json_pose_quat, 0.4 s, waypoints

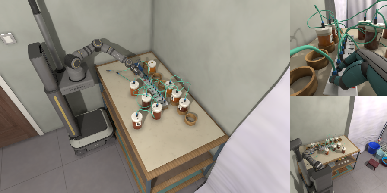R 640 -206 73, 74 -14 -66, -18 -98 1, 2, tips 13 29 104, 14 47 105, 6 38 53. Base. Camera 58 -1353 1187, 30 61 -73, 90 -43 0
{"arm": {"position": [0.640, -0.206, 0.073], "rotation": [0.041, 0.907, -0.078, 0.413], "gripper": 0.002, "thumb": [0.013, 0.029, 0.104], "index": [0.014, 0.047, 0.105], "middle": [0.006, 0.038, 0.053]}, "base": [0.000, 0.000, 0.000]}

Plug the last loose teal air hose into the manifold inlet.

{"arm": {"position": [0.638, -0.206, 0.067], "rotation": [0.040, 0.907, -0.079, 0.413], "gripper": 0.000, "thumb": [0.016, 0.056, 0.091], "index": [0.019, 0.022, 0.092]}, "base": [0.001, 0.000, 0.000]}
